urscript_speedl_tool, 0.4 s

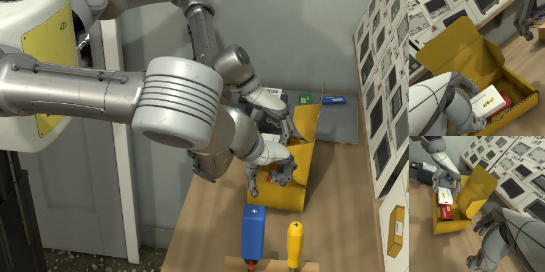R 133 728 961, 2 100 8, 86 -6 50, 55, tips 13 16 134, 25 86 135, 6 87 135, -11 44 71. L 164 766 1200, 0 100 -1, -96 0 27, 46, tips 14 -20 134, 27 -82 135, 7 -82 135, -11 -47 60. Base. Camera 880, 0 53 85, 100 1 0

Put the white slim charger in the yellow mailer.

speedl(in_tool([-0.001, 0.000, 0.000, 0.00, 0.00, 0.00]), a=5) # right
rq_move(121) # right
set_thumb([0.000, 0.000, 0.000]) # right
set_index([0.000, 0.000, 0.000]) # right
set_middle([0.000, 0.000, 0.000]) # right
set_ring([0.000, 0.000, 0.000]) # right
speedl(in_tool([0.011, -0.067, 0.140, 0.00, -0.02, 0.00]), a=5) # left
rq_move(178) # left
set_thumb([-0.003, 0.009, 0.005]) # left
set_index([0.000, -0.003, 0.002]) # left
set_middle([0.000, -0.003, 0.002]) # left
set_ring([0.000, 0.000, 0.000]) # left
set_base([0.000, 0.000, 0.000])
